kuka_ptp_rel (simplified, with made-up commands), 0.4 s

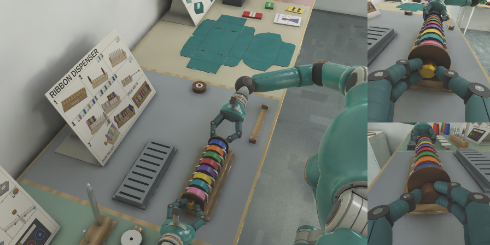R joints 42 63 -24 107 128 -51 12, 458 -110 834, 6 96 -29, 100 -4 6, 15, tips 0 -16 144, 12 16 146, -12 17 146. L joints 38 69 -20 102 138 -59 9, 458 177 835, 5 -95 -30, -100 -6 5, 17, tips 0 18 145, 12 -17 147, -12 -17 146. Torso joints 383. Base. Camera 236 762 1750, 28 -68 -68, -93 -37 -1

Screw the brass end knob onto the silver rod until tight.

R: PTP_REL {A1 10.83, A2 -0.87, A3 -10.67, A4 -11.97, A5 12.24, A6 -11.75, A7 29.18}
R: GRIP(0.0)
R: SET_thumb({thumb_x 0.0, thumb_y 7.7, thumb_z -5.0})
R: SET_index({index_x 0.0, index_y -7.0, index_z -3.9})
R: SET_middle({middle_x 0.0, middle_y -7.0, middle_z -4.1})
L: PTP_REL {A1 -10.60, A2 -7.99, A3 11.05, A4 4.77, A5 -6.27, A6 5.20, A7 -31.24}
L: GRIP(2.6)
L: SET_thumb({thumb_x 0.0, thumb_y -2.3, thumb_z -1.1})
L: SET_index({index_x 0.0, index_y 2.1, index_z -1.1})
L: SET_middle({middle_x 0.0, middle_y 2.0, middle_z -1.0})
